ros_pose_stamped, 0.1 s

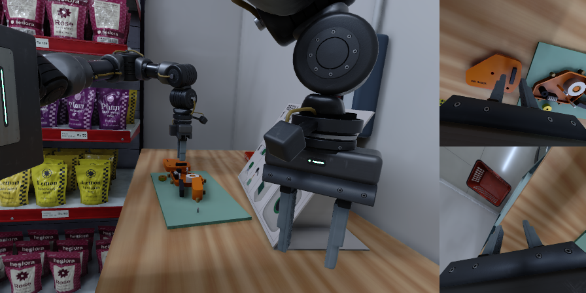R 619 -111 116, 0 0 -100, -86 51 0, 42. L 387 539 55, 0 0 -100, 33 -94 0, 29. Base. Camera 503 -383 281, 2 98 -19, 100 -1 7
right_pose: {position: {x: 0.6189, y: -0.1113, z: 0.1159}, orientation: {x: -0.494, y: 0.870, z: 0.002, w: 0.000}}
right_gripper: {position: 0.0419}
left_pose: {position: {x: 0.3873, y: 0.5387, z: 0.0554}, orientation: {x: -0.986, y: -0.167, z: -0.001, w: 0.000}}
left_gripper: {position: 0.0285}
base: {forward: 0.0000, left: 0.0000, turn_left: 0.000}

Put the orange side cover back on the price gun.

right_pose: {position: {x: 0.6188, y: -0.1114, z: 0.1158}, orientation: {x: -0.494, y: 0.870, z: 0.002, w: 0.000}}
left_pose: {position: {x: 0.3865, y: 0.5386, z: 0.0391}, orientation: {x: -0.986, y: -0.168, z: -0.001, w: 0.000}}
